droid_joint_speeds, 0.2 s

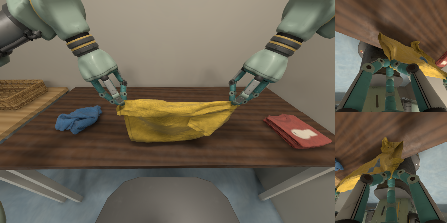R joints 131 53 -101 105 -86 110 -11, 415 -223 1083, 1 30 -95, -87 -47 -15, 1, tips 0 -9 145, 8 5 147, -7 4 146. L joints 115 44 -78 106 -97 117 2, 415 151 1083, 0 -30 -96, 87 -48 15, 2, tips 0 6 147, 8 -7 147, -6 -8 145. Torso joints 247. Base. Head 0 40. Camera 110 0 1292, 76 0 -65, 0 -100 0

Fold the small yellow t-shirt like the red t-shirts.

[0.19, 0.12, 0.15, 0.04, 0.18, 0.20, 0.02, 0.71, 0.000, 0.000, 0.000, 0.000, 0.000, 0.000, 0.000, 0.000, 0.000, 0.13, 0.09, 0.23, 0.07, 0.24, 0.09, 0.13, 0.69, 0.000, 0.000, 0.000, 0.000, 0.000, 0.000, 0.000, 0.000, 0.000, 0.000, 0.000, 0.000, 0.00, 0.00, 0.00]
